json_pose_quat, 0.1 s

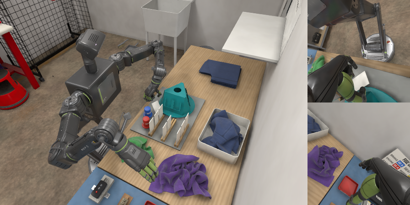R 530 -407 297, 0 0 -100, 100 0 0, 96, tips 15 -12 123, 21 106 124, 4 106 125, -13 107 122, -28 104 102. L 316 183 59, 27 10 -96, 71 65 27, 37, tips 15 -11 113, 15 -82 113, 6 -44 74, -10 -40 66, -21 -39 59. Base. Camera 749 -730 1020, -31 64 -70, 92 40 -4
{"right": {"position": [0.530, -0.407, 0.297], "rotation": [0.001, -0.708, -0.707, 0.001], "gripper": 0.096, "thumb": [0.015, -0.012, 0.123], "index": [0.021, 0.106, 0.124], "middle": [0.004, 0.106, 0.125], "ring": [-0.013, 0.107, 0.122], "little": [-0.028, 0.104, 0.102]}, "left": {"position": [0.316, 0.183, 0.059], "rotation": [0.107, 0.406, 0.902, 0.102], "gripper": 0.037, "thumb": [0.015, -0.011, 0.113], "index": [0.015, -0.082, 0.113], "middle": [0.006, -0.044, 0.074], "ring": [-0.010, -0.040, 0.066], "little": [-0.021, -0.039, 0.059]}, "base": [0.000, 0.000, 0.000]}

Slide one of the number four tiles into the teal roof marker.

{"left": {"position": [0.315, 0.183, 0.053], "rotation": [0.118, 0.403, 0.904, 0.083]}}
